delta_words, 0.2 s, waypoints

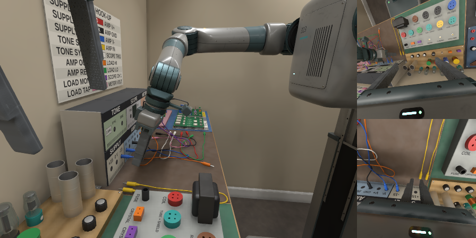R -113 284 527, -31 95 4, -14 0 -99, 21. L -135 54 236, 0 94 33, -16 33 -93, 128. Base. Camera 367, 1 28 96, 100 -3 0

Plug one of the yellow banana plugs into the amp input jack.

R right 4 near 18 tipaway 0 L down 1 tipaway 0 B500500500
